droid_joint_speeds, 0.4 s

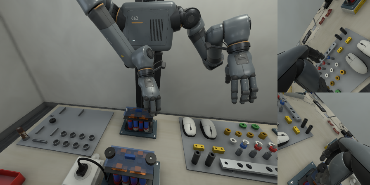R joints 113 32 -131 122 32 -46 130, 474 43 859, 0 -1 -100, 96 29 0, 31, tips 17 23 124, 26 70 124, 6 71 124, -13 41 66. L joints -2 38 2 139 26 -103 10, 438 346 946, -13 26 -96, -98 11 16, 96, tips 17 13 122, 29 -106 123, 6 -107 125, -18 -107 121. Torso joints 636. Base. Camera 885 38 1190, -85 -10 -52, -11 99 -2

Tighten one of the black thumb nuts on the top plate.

[-0.28, 0.38, -0.01, -0.55, -1.12, 1.79, -1.24, 0.69, 0.000, 0.000, 0.000, 0.000, 0.000, 0.000, 0.000, 0.000, 0.000, 0.000, 0.000, 0.000, 0.00, 0.00, 0.00, 0.00, 0.00, 0.00, 0.00, 0.00, 0.000, 0.000, 0.000, 0.000, 0.000, 0.000, 0.000, 0.000, 0.000, 0.000, 0.000, 0.000, 0.000, 0.000, 0.000, 0.000]
